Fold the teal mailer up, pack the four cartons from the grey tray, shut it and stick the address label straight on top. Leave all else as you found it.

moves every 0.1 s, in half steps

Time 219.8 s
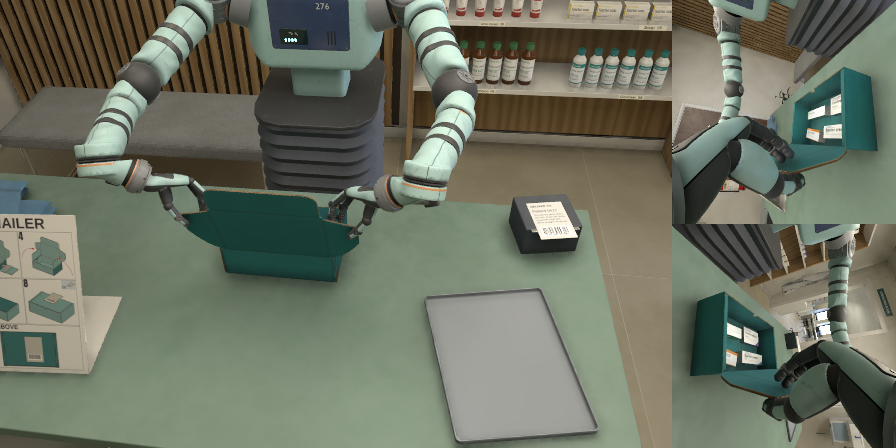C543 R421702471537587467585483550024t513521604i518556605m504559606e386668544 L494702459455587480566517427022t513478604i518446605m504439605e550665518

Ri500495500 Li500504500
Ri500495500 Lt500502500i500504500
Ri500495500 Li500505500
Ri500495500 Li500505500
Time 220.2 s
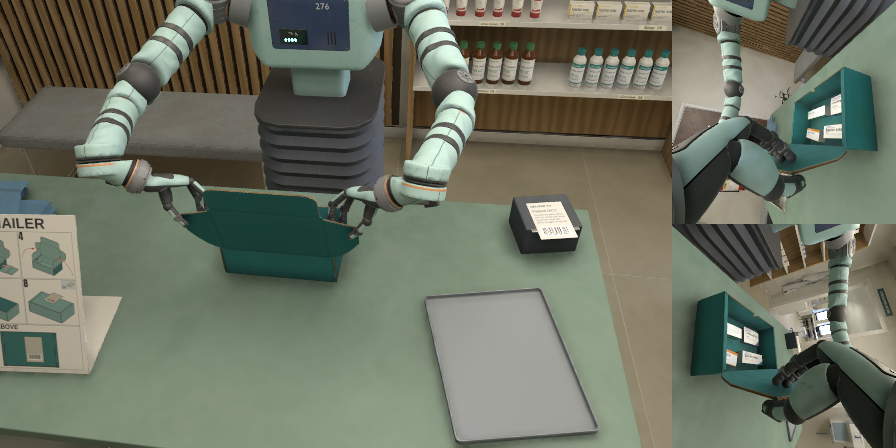C543 R421702471537587467585483550022t512520605i518550605m504559605e386668544 L494702459455587480566517427022t513480604i518451605m504439605e550665518

Ri500495500 Li500505500
Ri500495500 Li500506500
Ri500494500 Li500503500
Rt501508498i500496498m500498499 Lt501487497i499508496m500504499
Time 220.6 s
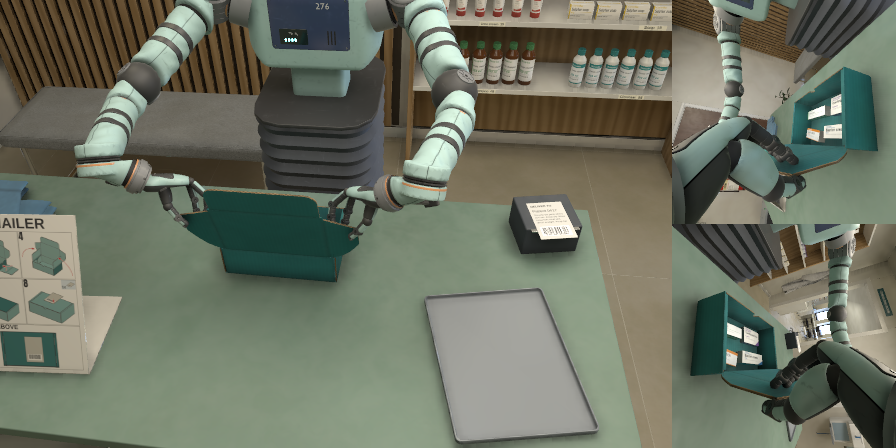C543 R421702471537587467585483550019t512520605i518545606m504558605e386668544 L494702459455587480566517427020t513480604i518456606m504439605e550665518

Rt502520494i499489494m500494498 Lt502477493i498513493m500508498
Rt503530489i498484490m500491497 Lt501485497i499508496m500505499
R503496506499502501500t503524490 L498498507499498499500t501491498i500509496m500503499
R509494522497512508500t503519492i498483491m500493498 L496496525496488493500t503491498i501513495m500502500e542520516
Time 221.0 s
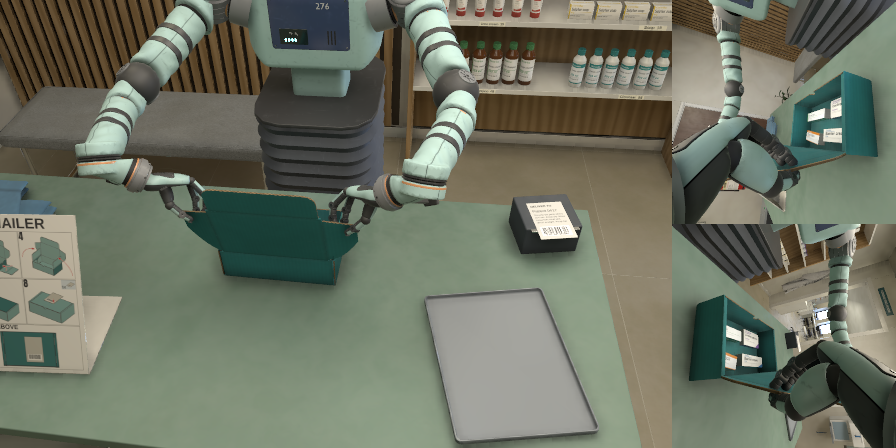C543 R421702472535587466586484548003t512531602i519541604m504553604e385668544 L494702460456587479567516428007t512471603i517458604m504445604e551665518

R518492543496524517500t503521491i497482490m500492497 L495492548493476487500t503488496i500514493m500503499e577534530
R527490556498532518500t504521490 L492490562491468484500t503484494i499513493m500504499e582528536
R533492557499538517500t504524489i498481490m500491497 L489490565491464484500t503480492i498513493m500504499
R536494548501546513500t505526488m500494499 L482494557496456487500t504478490i499513493m500503499
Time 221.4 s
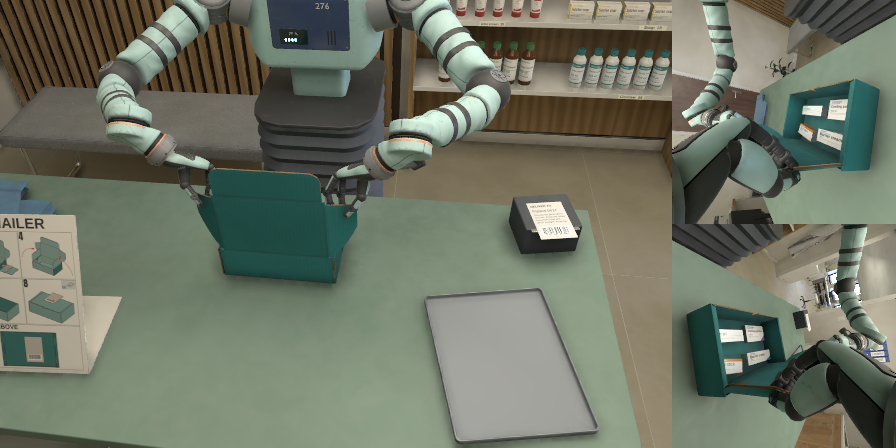C543 R425700481516590459596496528000t511530603i518539603m504548602e371673556 L493700470472590466583504444003t511471603i517462603m504449603e569670526

R540500537502552509500e476508527 L474500548502448490500t505475488i499513492m500503499
R541504527504556504500t506528486i498480489e488508516 L469502540503444494500t505472487i498516492m500505499
R542506522500556500500t505526487i498480489m500498499 L467504535500444500500i498518491
R540516526489548497500 L469514537490452507500i497519489m500504499
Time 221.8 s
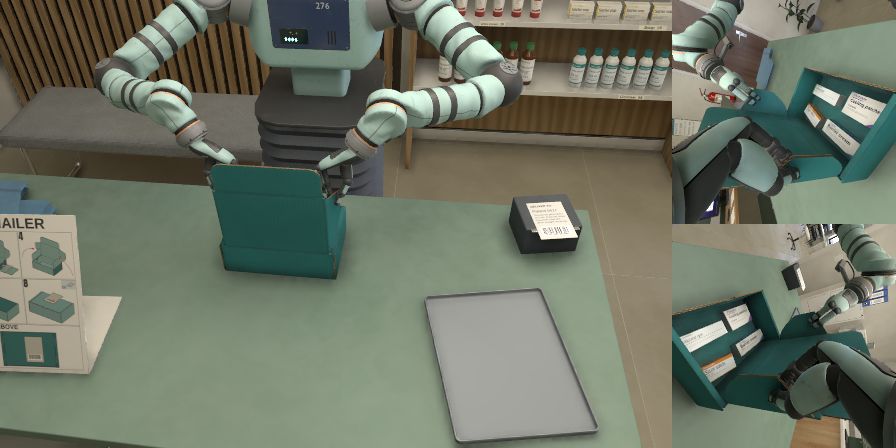C543 R433701487494591458599500486000t513531603i517540605m504544601e367674561 L488701479493591459598500482000t513469603i518461605m504454602e575668528

R535524533475536496500i498478487 L473524541477462510500i497521487
R525532539465518500500 L484530545467480511500
R515540543459504503500 L498538545461494511500e523582558
R508546541459500503500 L507544543460500510500
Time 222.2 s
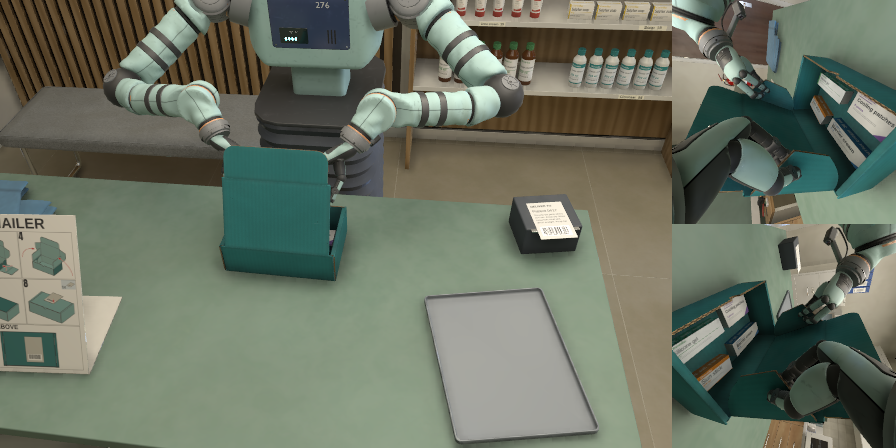C543 R438706496487578439595493471000t514531603i517541605m504543601e365686572 L485707488494579439600507499000t514470603i518460605m504456601e579680537

R506550538460498504500t502525488 L508548539460502507500
R503556533466496507500 L507552534462504506500
R499556528470494509500 L510554529466506504500
R493554525471492510500 L513552523470508500500
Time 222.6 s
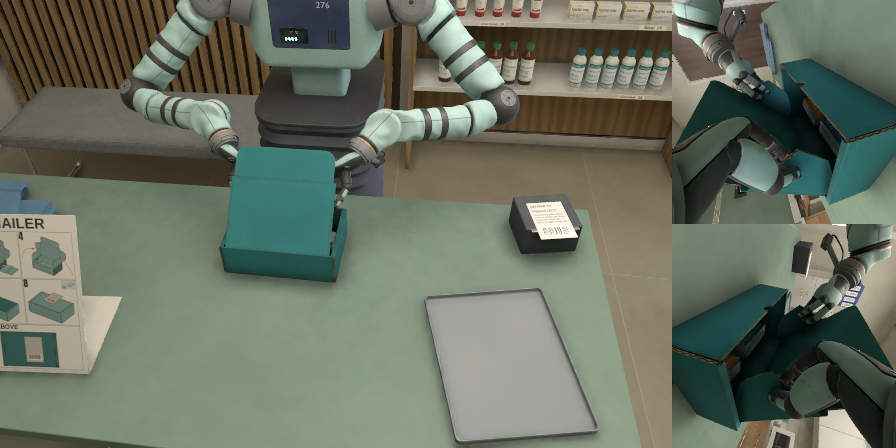C543 R438718503487556418597490477000t514531603i517541605m504543601e367700589 L488718496488556418599511493000t514469603i518460605m504456601e583696553

R489550521477492510500 L516546518476508495500
R491532511488496508500 L512528510486506497500t501474487
L504510504
hold
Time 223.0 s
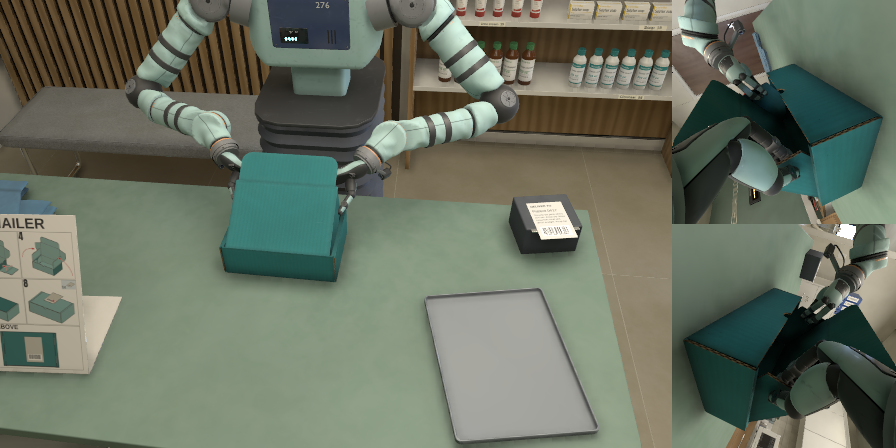C543 R437723505487548413598492481000t513532603i517541605m504543601e367703597 L489723497485548414599509488000t513469603i518460605m504456601e585699561

hold
Rt502519492i498483491m500499500 Lt502480492i498517491
Rt500507498i500494498 Lt500493498i499506498
R499502501t500499500i500501500m500501500 Lt500501500i500499500m500499500
Rt500499500i500501500m500502500 Li500499500m500498500
Rt500499500i499502500m500503500 Lt500501499i500498500m500497500
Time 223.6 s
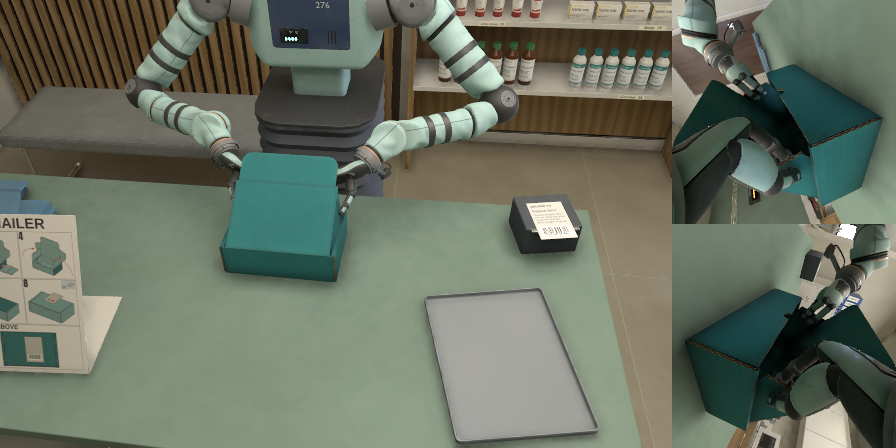C543 R437723505487548413598492481001t512529603i518542605m504544601e367704597 L489723497486549414599509488002t512471603i517459605m504455601e585700561

R500500500t501499500i500503500m500503501 Lt500501499i501494501m500497500
Rt501495500i499508500m500507501 Lt500505500i501490500m500493501
Rt501487500i500517500m500514503 Lt501512501i501477498m500486503
Rt501480500i500520500m500518503 Lt501519501i500475498m500481503
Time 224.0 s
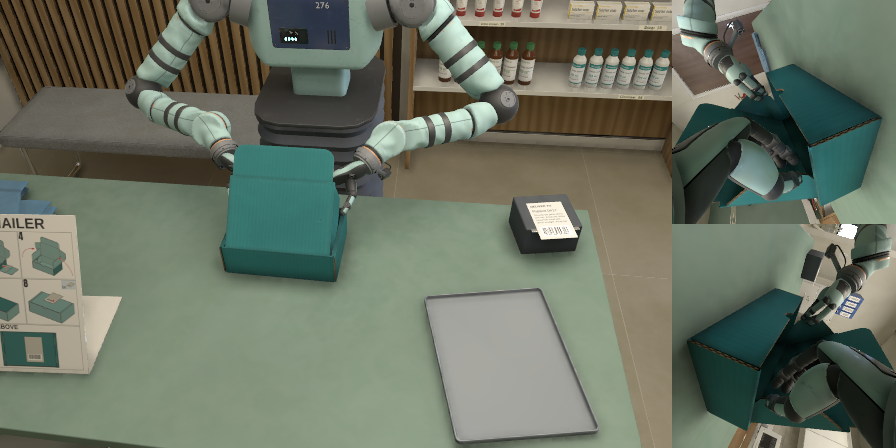C543 R437723505487549414598492480014t513524604i517549605m504552602e368704597 L489723497486549414599508488015t512476603i518451605m504447602e585700561

Rt500480501i500523500m500519503 Lt500519501i500476500m500478503
Rt500481500i500521500m500521501 Lt500519501i500481501m500478502
Rt500483500i500520500m500522500 Lt500517501i500483501m500479501
Rt500484499i500518499m500520500 Lt500517499i500486500m500484500
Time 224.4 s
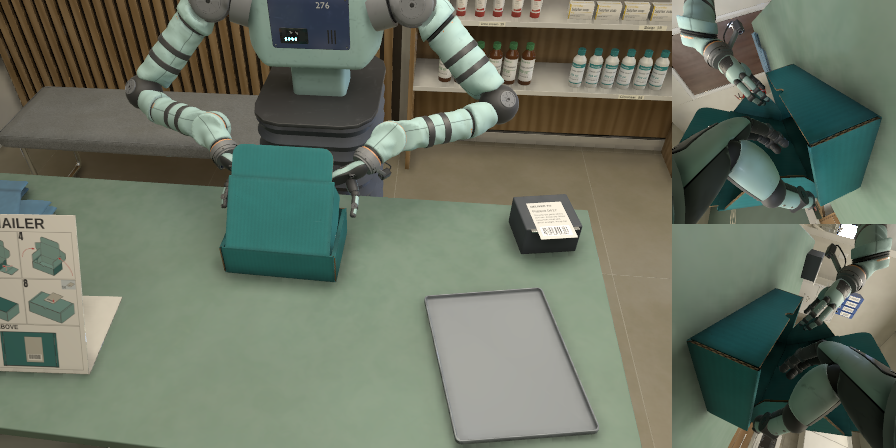C543 R437723505487549414598492480064t513500604i517577606m503577605e368704597 L489723497486549414599508488066t513500605i518423606m504420606e585700561

Ri500513499 Li499491499
Li500493499
Li500496499m500498500
hold
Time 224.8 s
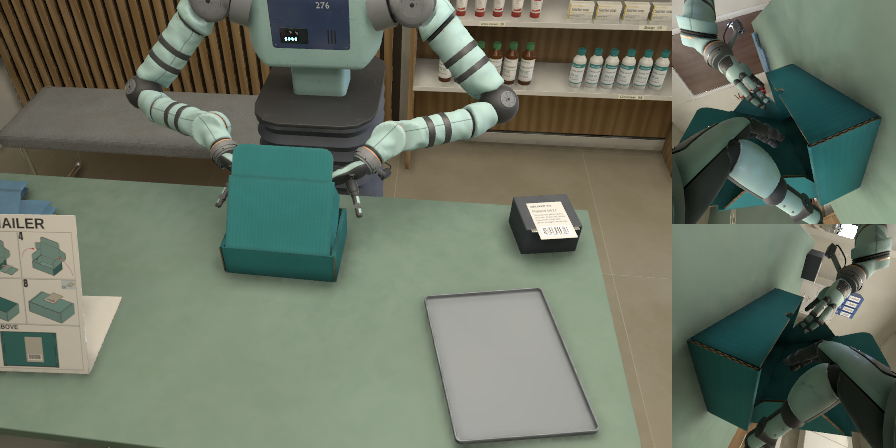C543 R437723505486549414598492480081t513490603i517588604m503590605e368704597 L489723497486549414599508488081t512510603i518412604m504411605e585700561

hold
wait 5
L501498504
hold
R501496504
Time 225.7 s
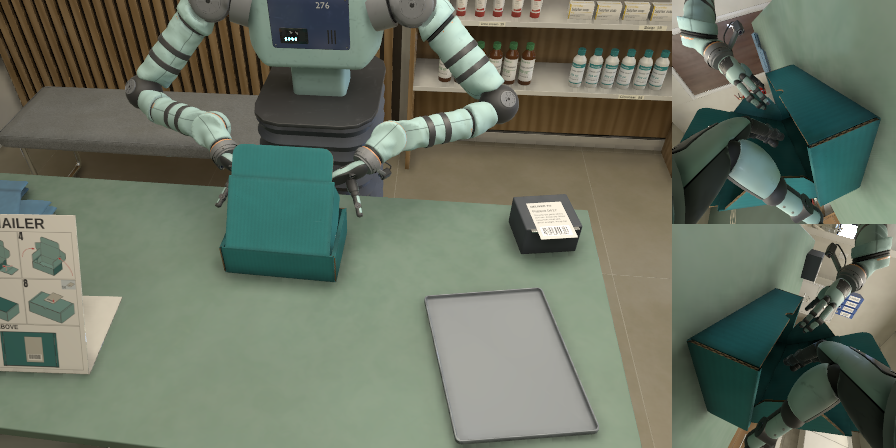C543 R437723505486549414598492480081t513489603i517588605m503590605e368704597 L490723497486549414599508488081t512511603i518411604m504410605e585700561

R501496507 L501494504499500499500
R499488520500496506500 L506486521499502493500
R497480532501494510500 L517476536498506489500
R484478539501494510500 L541476530499506490500
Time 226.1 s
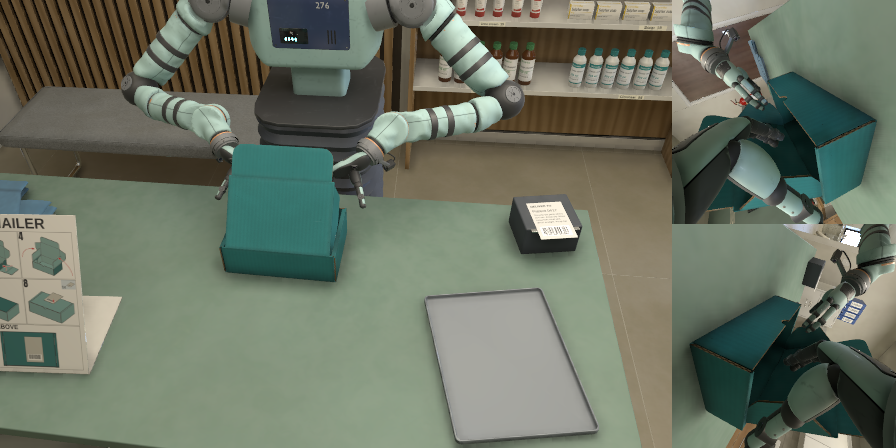C543 R437721509487548414598496483081t513489603i517588605m503590605e365702598 L491721501487548414599503486081t512511603i518411604m504410605e588697561

R467480535501496507500 L564482517499504493500
R448486526501498504500 L579488500
R433490516 L581490488503498500500
R427488510503502497500 L562488476518488505500
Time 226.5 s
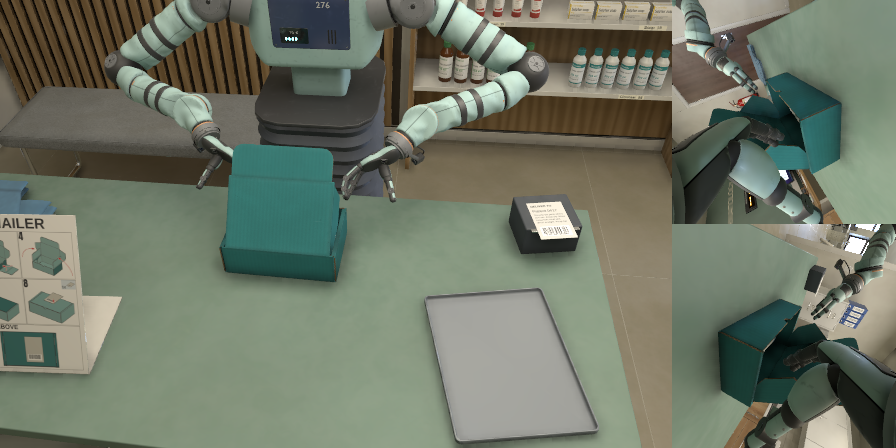C543 R424718515487549414599500485081t513489603i517588605m503590605e356691605 L509718501488551415599501486081t512511603i518411604m504410605e600683566

R430480504507506493500 L534484466535478509500
R455462490518512484500 L507480461546472512500
R485446475528518474500 L495480459550470513500
R501438469534522472500 L492482459550470513500
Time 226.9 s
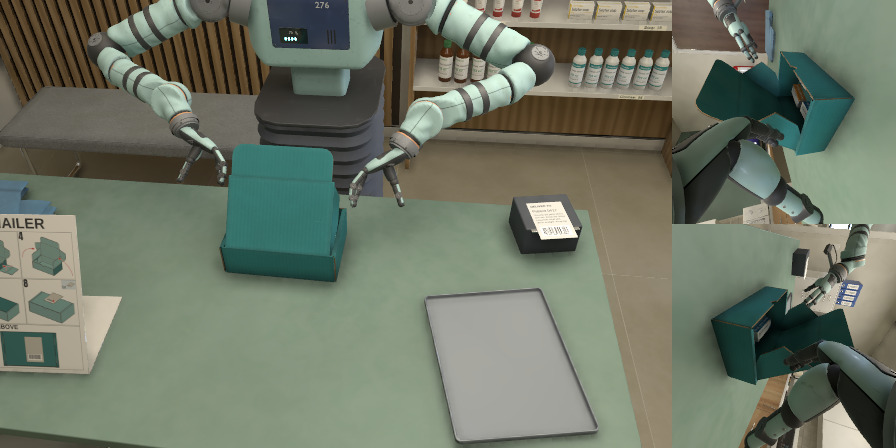C543 R416711513486561422597490476081t513489603i517588605m503590605e349678603 L511716494497574433599511507081t512511603i518411604m504410605e600673557

R504436469534522472500 L492482459549470512500
R504436472532520470500 L492482461550470513500
R503436473534520469500 L493482463550470513500
R504438472534522469500 L493482460550470513500
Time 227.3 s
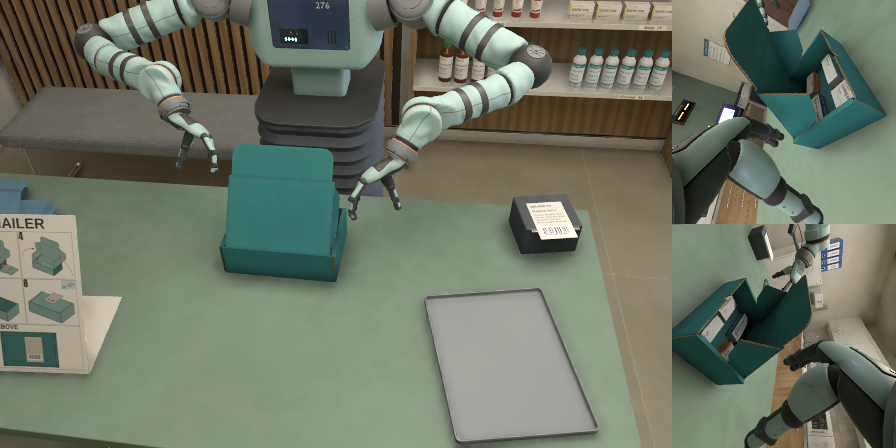C543 R417699507492582443587478456081t513489603i517588605m503590605e348667592 L510713486500594465593512534081t512511603i518411604m504410605e594668545

R503438470532522470500 L493484460550470513500
R501438469532520470500 L493484460550470513500
R501440472532520470500 L493486460548470513500
R502448479528518474500 L496488466542474510500
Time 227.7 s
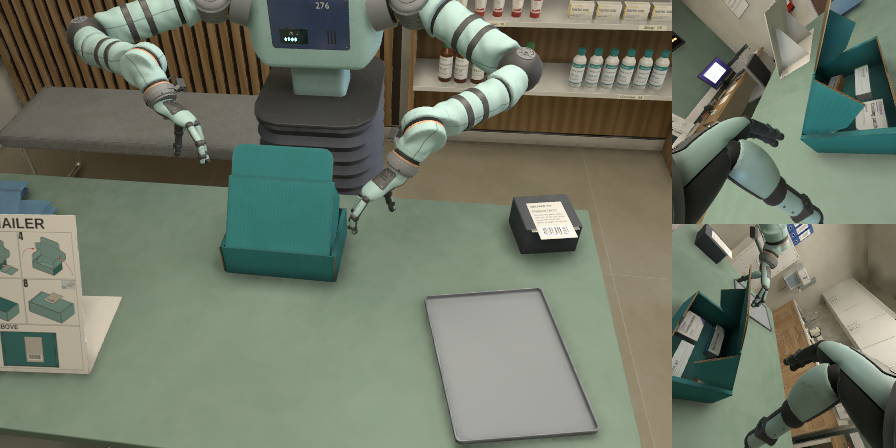C543 R418686500504594466573474437081t513489603i517588605m503590605e349659583 L508711477494600503582503558081t512511603i518411604m504410605e586664536

R502460485521514481500 L495488474534478510500
R502476493512506489500 L496490487518488505500
L500496497504496502500
R500496503
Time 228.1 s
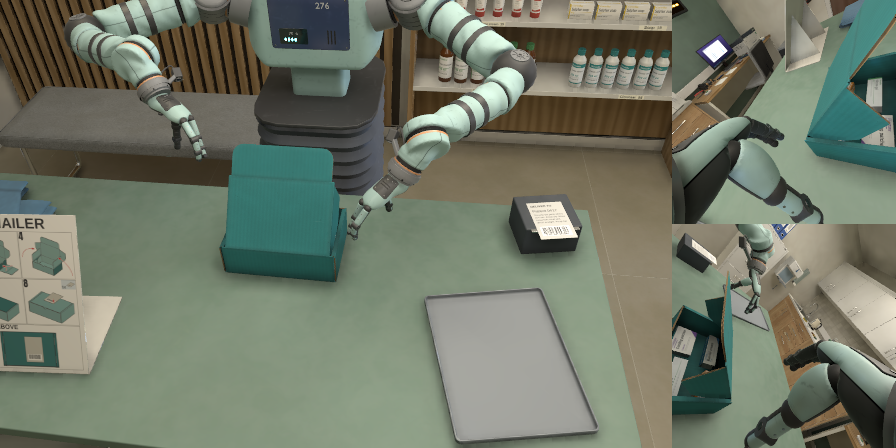C543 R418681498511596476566475430081t513489603i517588605m503590605e350656579 L507710474489598518575497566081t512511603i518411604m504410605e582663532

hold
L500496503500500500500
R501498501
L501498501
R504498502 L500498503
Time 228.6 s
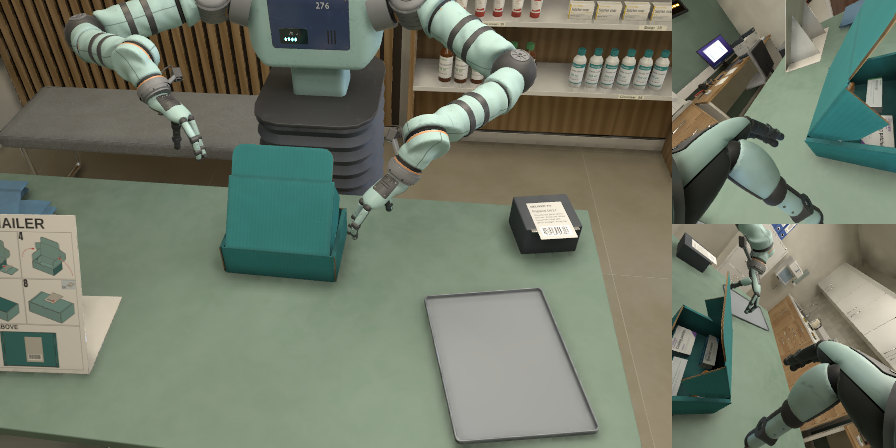C543 R418681498511596476566474430081t513489603i517588605m503590605e350656579 L507710474488598518575497566081t512511603i518411604m504410605e582663532

R527496497499504499500 L480506502507492502500
R558494490497506497500e524522456 L456514502515480505500
R584492482497506494500e538528435 L443520501520474506500
R601490477498508491500e551526423 L441522500520474506500
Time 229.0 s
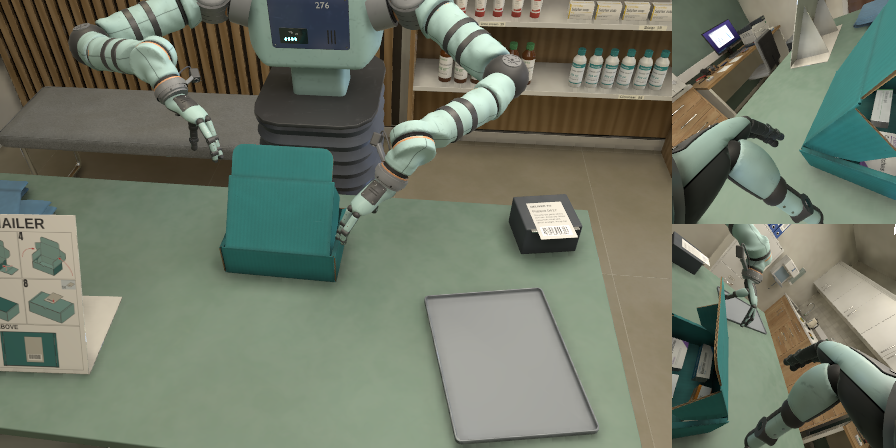C543 R430680495513596474563472428081t513489603i517588605m503590605e355660571 L499713474483595526567492574081t512511603i518411604m504410605e577665529

R610490478498508491500e563526420 L439522502520474506500
R613488481496508493500e573524422 L440522503518472508500
R613488481496508493500 L457530507513480505500
R613488481495508491500 L477540510507488502500
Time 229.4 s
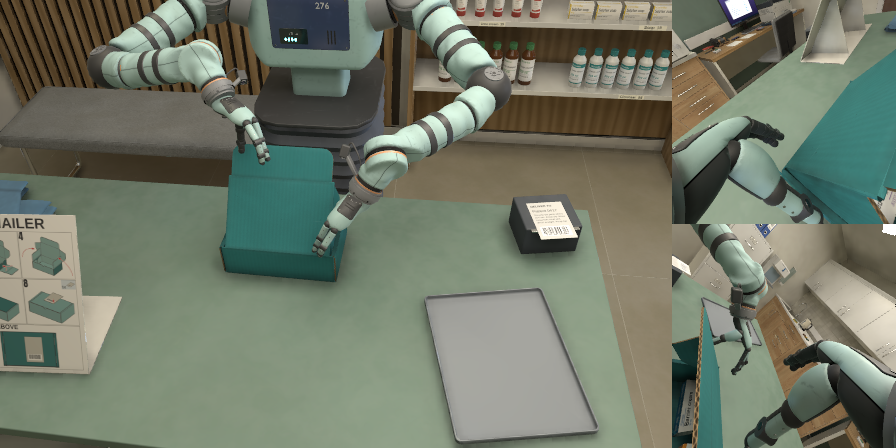C543 R454679490517595472557468424081t513489603i517588605m503590605e370664553 L486719474473590535553483583081t512511603i518411604m504410605e568669525

R610490480495508491500 L491544511
R607492483496508493500 L498540513
R578506502497512494500 L502532514499500501500
R539524527497516497500 L502522514
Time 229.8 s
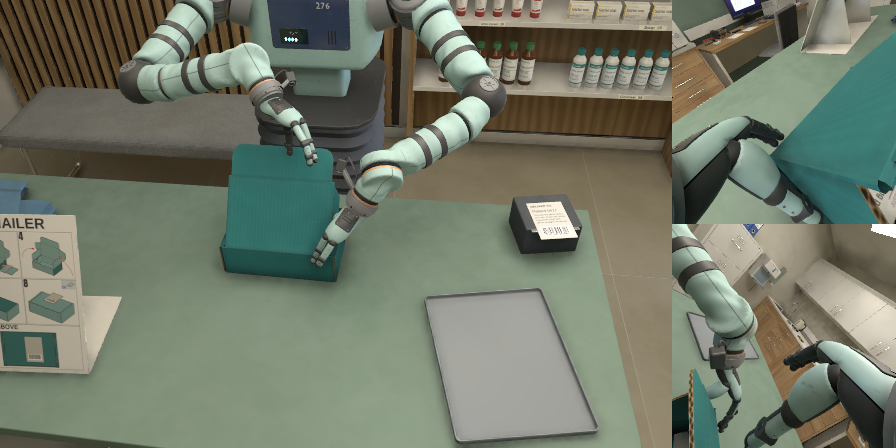C543 R476679487519593469549464421081t513489603i517588605m503590605e388668543 L485729477472589535551483584081t512511603i518411604m504410605e567674526

R512538546497516500500 L500512511
R505550555499514499500
R503556560500512500500 L497502506
R505562561500512500500 Lt498497501
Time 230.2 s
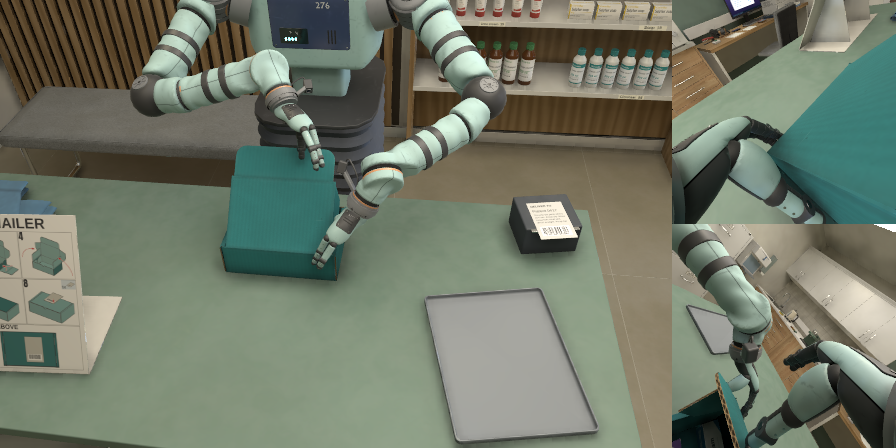C543 R478689498516593466540462417081t512490603i517588605m503590605e391678545 L485730478472589536551482584081t514513602i518411604m504410605e567675527

R505570555500514500500 Lt499496501
R504574545500514500500 Lt498495502
R501576540497512500500t502498500 Lt498494502
R499576534494512500500e504552537
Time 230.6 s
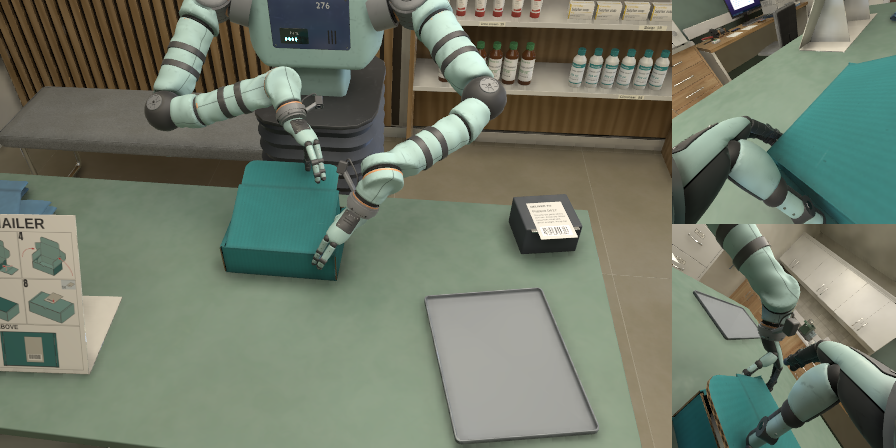C543 R479706508513592464531461413081t512491604i517588605m503590605e393692553 L486730478472589536551482584081t514513602i518411604m504410605e567675527

R497570527493510498500e501540534 Lt498494502
R498562518489508497500e497534532 Lt498493502
R497558514476506492500e490530534
R495558513465504489500t501498500e484530539
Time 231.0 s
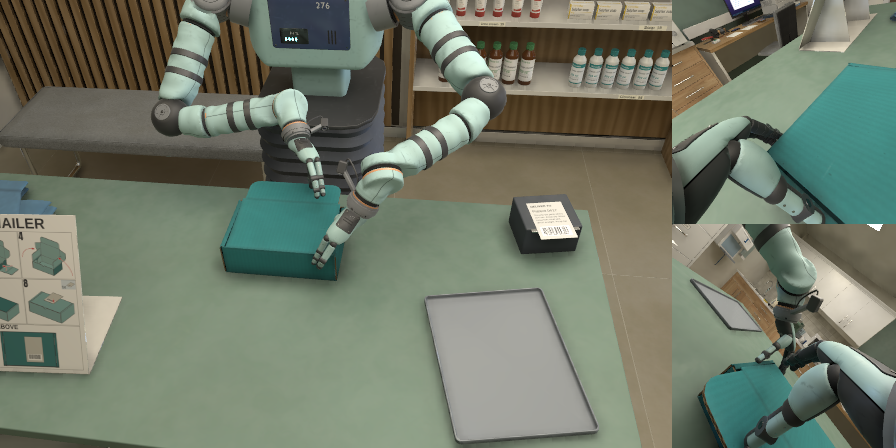C543 R478719511513589456525454415081t513489603i517588605m503590605e392701561 L486730478472589536551482584081t513512603i518411604m504410605e567675527

R494552508465502489500e487524533 Lt498493502
R493546501471500492500 Lt497493502
R494538497480498496500 Lt498493502
R497530497490498498500 Lt498492502
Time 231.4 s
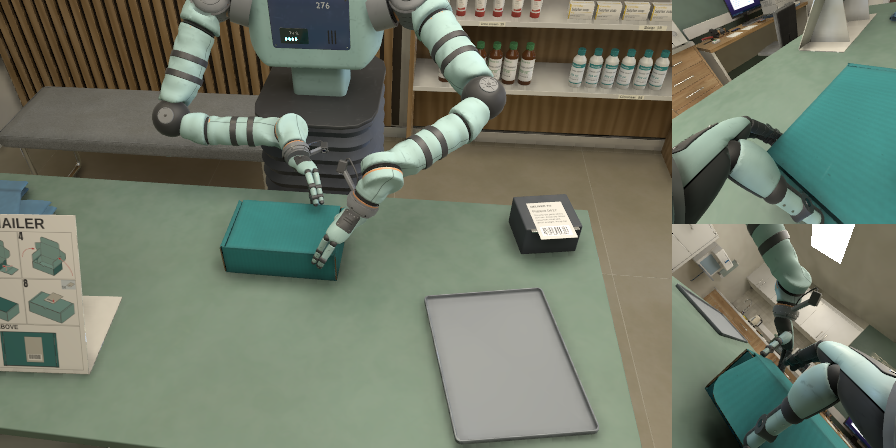C543 R478730512518575436521434428081t514489603i517588605m503590605e391705567 L486730478472589536551482584081t513512603i518411604m504410605e567675526

R497518497t500499500
R496506496496500498500
R496486493t498503501
R495468488t497504501
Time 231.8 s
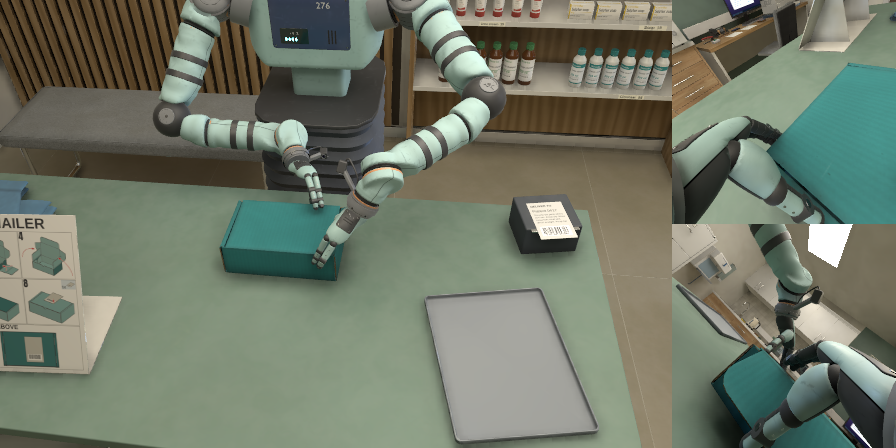C543 R478732512519573435520432430081t515485602i517588605m503590605e391705567 L486730478472589536551482584081t513511603i518411604m504410605e567675526

R496458484501502501500t497506502 Lt498493502
R498456480e498480477
R495458474503500500500t498509503
R496464469504500502500t498512504 Li500505502
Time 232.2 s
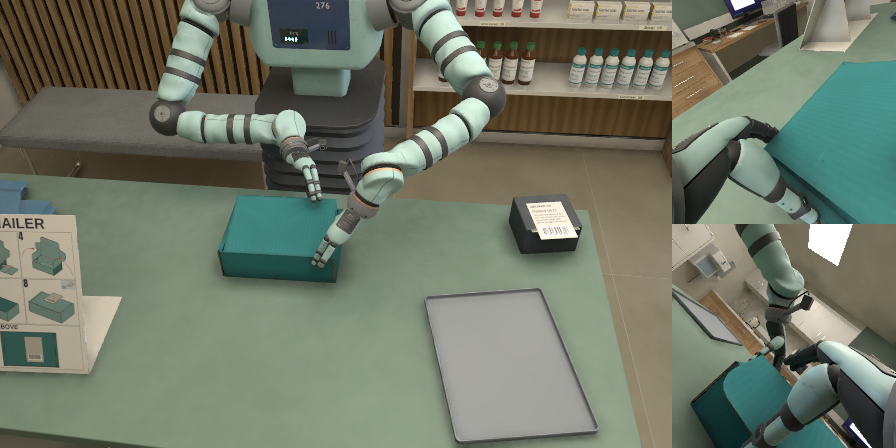C543 R477723509518575436520434428081t513482600i517588605m503590605e390702564 L486730477472589535551482584081t510508604i517406602m504410605e567675527

R496466466506500503500t498514505 Lt502496501
R496470463507500502500t499514504 Lt503498501i500508503
R495474459510500502500t499513504 Lt504498500i501509503
R493476457513500505500t500511503e500462465 Lt504499500
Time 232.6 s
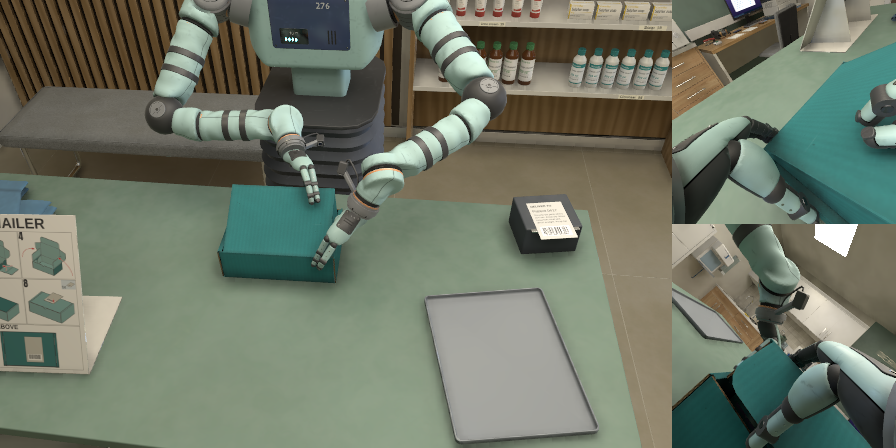C543 R476718501517579441522439424081t511490603i517588605m503590605e390697559 L486730477471589535551483585081t510508604i517408603m504410605e568675527

R495476459522500507500e505454458 Lt505499500i501509503
R497478459534500510500t501506501e513450455
R501492469541500512500t501503501e519454458 Lt505499500i500509503
R502510482543500512500t501502500e523460463
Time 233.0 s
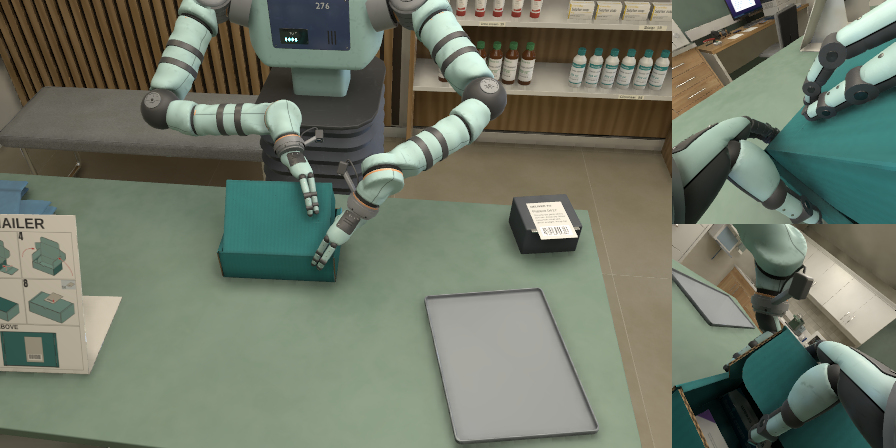C543 R476716494511592461525460412081t512495605i517588605m503590605e392688550 L486730477471589535551483585081t512509603i518410604m504410605e568675527

R503520497538500511500t501500500
R504524510531500510500t502501500i501500500 Lt504498500
R505526517529500508500t501501500
R506524519529498508500t500501501i502496502 Lt504497501i499508502
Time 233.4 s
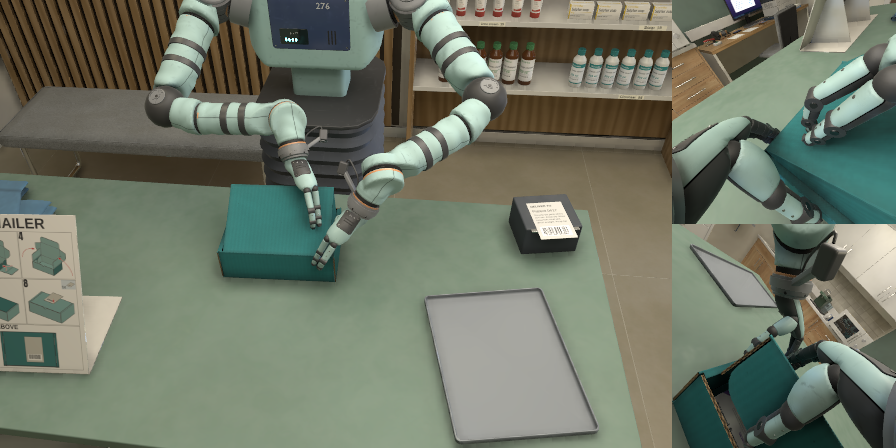C543 R476722495504599484527484405081t514491604i517591603m503591605e396685546 L486730478471589535551483585081t513508603i518410604m504410605e568675527

R505518520529498508500i502496501m500498500 Lt504498500
R506514521529498508500t498502501m501497501
R506508521525498507500i501497501m501495501
R503504524520500504500t499499500
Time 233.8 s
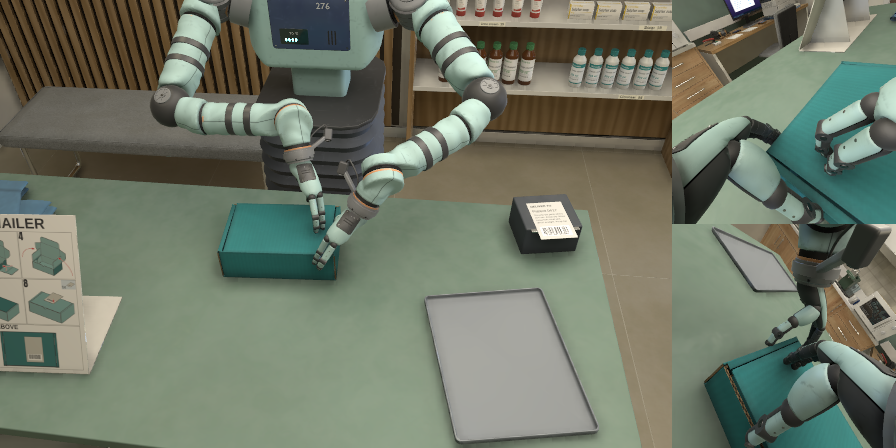C543 R477726500498600503527503404081t513492604i519588604m503593604e400683544 L486730478472589535551483584081t514509603i518414605m504410605e568675527

R501502518513500502500t500498499i500501500m501494501 Li499506501
Ri499501500m501494502 Lt501498501
Rt500499500m501492503 Li500506501
Rt500499500 Li500506502
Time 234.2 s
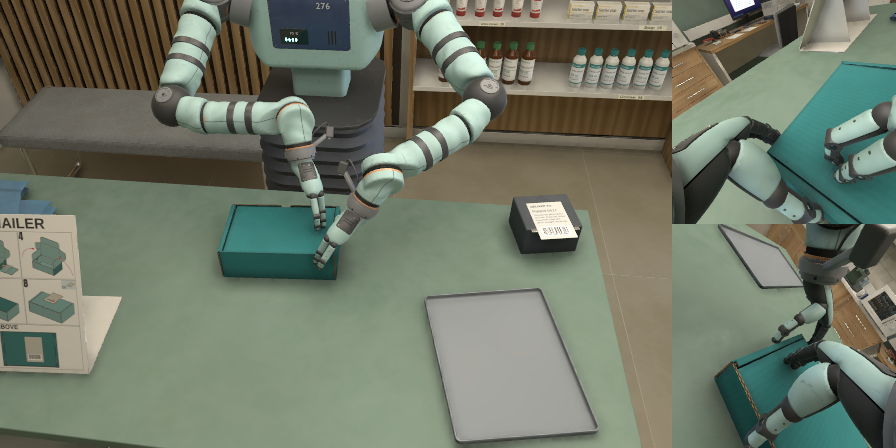C543 R478726502498600507527507404081t513490603i518589604m503593604e401683544 L486730478472589535551483584081t514509603i517415605m504410605e568675527

Rm501492502 Li500507502
Rm501491502 Lt500497500i500508502
hold
Rm501492502
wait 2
Rm501491502
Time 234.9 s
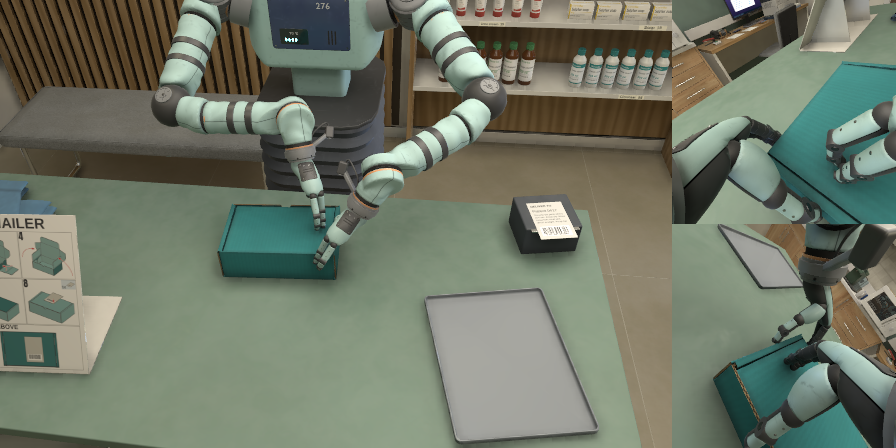C543 R478725502498600507527507404081t513489603i518589604m504591605e401683544 L485730478472589535551483584081t513507603i517416606m504410605e568675527

Lt500499500
hold
Rm500494501
Li501505501
hold
hold
Rm500495501
hold
Li500504501
Rm499496502
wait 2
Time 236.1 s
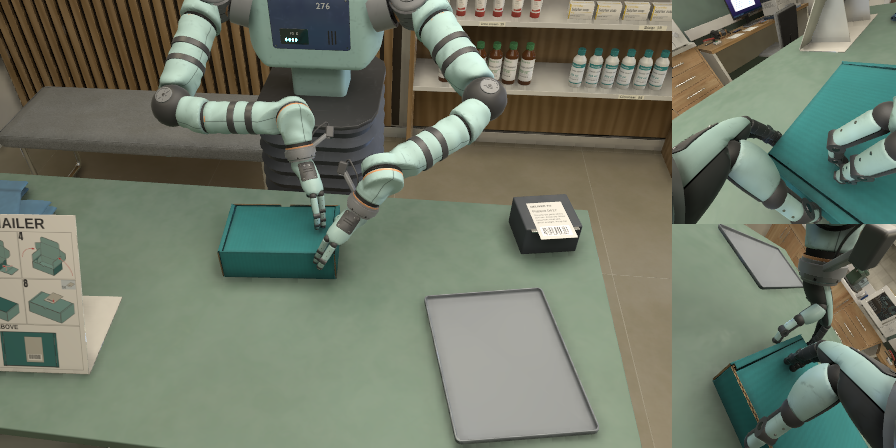C543 R478725502498600507527507404081t513489603i518589604m503589606e401683544 L486730478472589535551483585081t513507602i518417606m504410605e568675527

Rm500496501 Li500504500
Li500503500
Rm500497501
hold
hold
Li500504501
Li500505501
Rm499498501
Li500506501
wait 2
Li500507502
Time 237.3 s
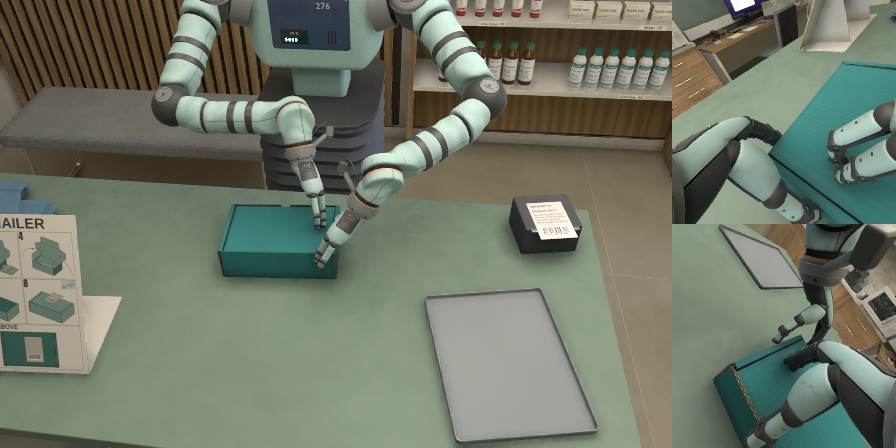C543 R478725502498600507528507404081t513489603i518589604m503589605e401683544 L485730478472589535551483584081t513507602i518418606m504410605e568675527

hold
Rm500499501
Li500507501
hold
Lt501499501i500506501
Li500505501
hold
Lt501498500
Rm499500500
Li500505501
hold
Li500504500
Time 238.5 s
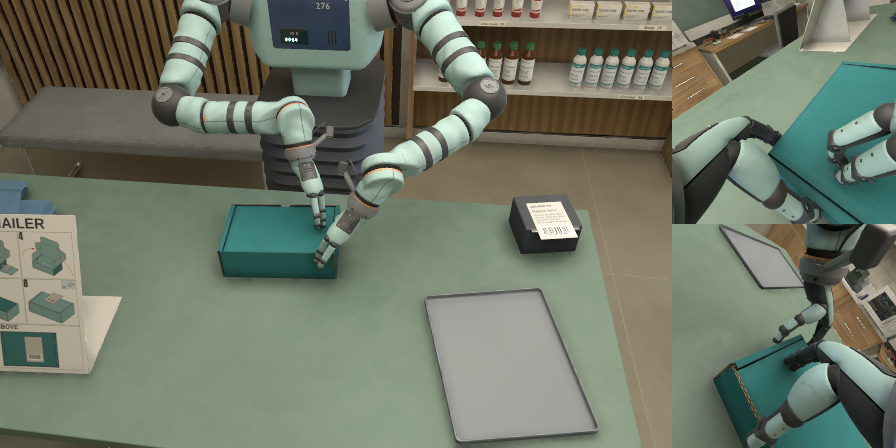C543 R478726502498600507527507404081t513489603i518589604m503589605e401683544 L486730478472589535551483584080t513507603i517418606m504410605e568675527

Rm500500501
hold
R499498501t500502501i500498501m500496501 L499494501t500494503i500505502m500503500
R499472501t500508501i500492501m500491500 L497470497t500486503i500501501m500508500
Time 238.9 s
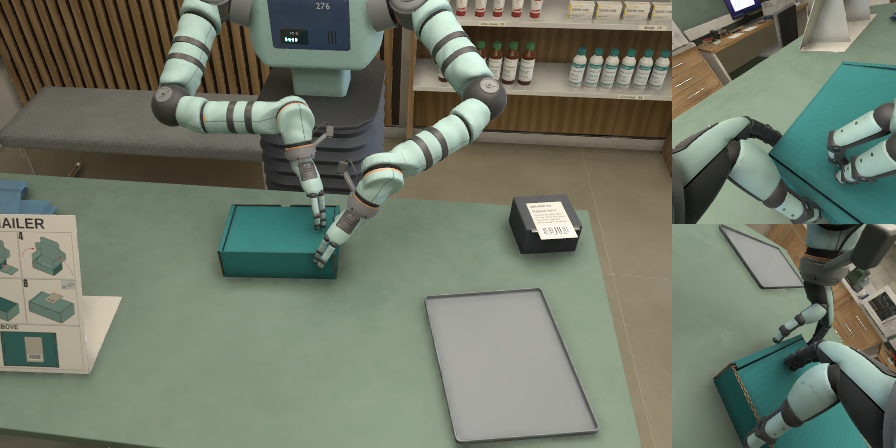C543 R478725502497600508527508404081t513490603i518588605m503588605e401682544 L485729478472589535551483584078t513506604i517418606m504412605e568675527

R496440501503498500500t500512501i500488501m500488500 L499442493t500483502i501500500m500512500
R478424493500486500500t500512501i500488500m500489500 L514426498494506505500t500489500i501495499m500512500
R455428484499470499500i500490499m500488500 L534422507487512512500t500494499i500493498m500512500
R436446475497456500500t500506499i500489500m500488500 L560436524479522519500t500493499m500512500
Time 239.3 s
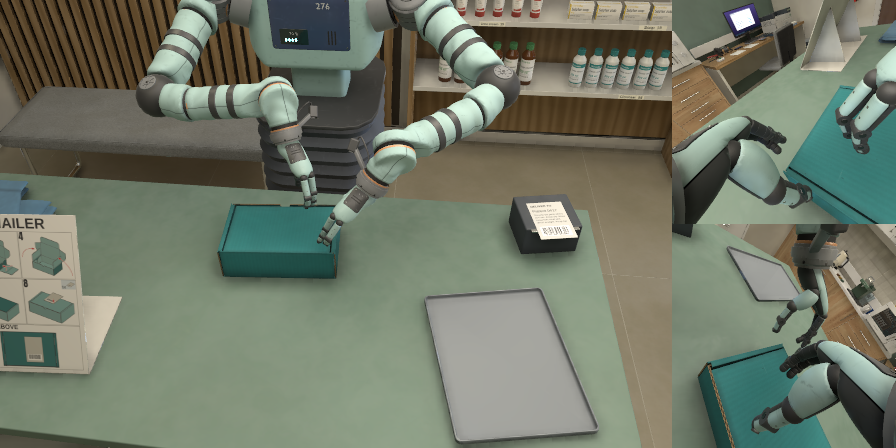C543 R471710499497600507542507410057t513504606i518573605m503573605e395675542 L490714477468590531557492582057t513491605i518416606m504426605e574669528

R421468467497446500500t500503498i500489500m500488500 L582456539473530527500t500490500i500496499m500512500
R414480463496444498500t500507499i500495500m500495500 L592466543470532530500t500495500m500512500
R414480463496442498500t500511500i500495500m500495500 L593470542470532530500t500497500m500505500
R412480464496442498500t500508500i500495499m500497499 L582474544470534530500t500497500m500505500
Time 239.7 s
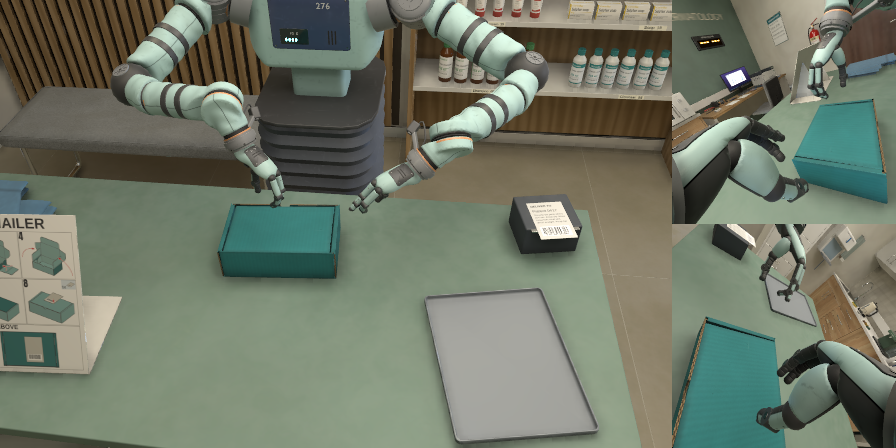C543 R455706492495600503573505432042t513510604i518565605m503565605e380671548 L508708485457588520572520567046t513484605i518413605m504438605e593671545

R412480464496442498500t500501500i500499500m500498500 L563478545469534531500
R412482464494442500500t500503500i500499500 L534484545469534531500t500498499i500503501m500502499
R412482464494442500500t501511498i500494499m500496499 L508490547469534531500t501483495i499514503m500507498
R423484467496448498500t500501500i500500501m500499500 L484494547469532531500t500499500i500503500m499500500
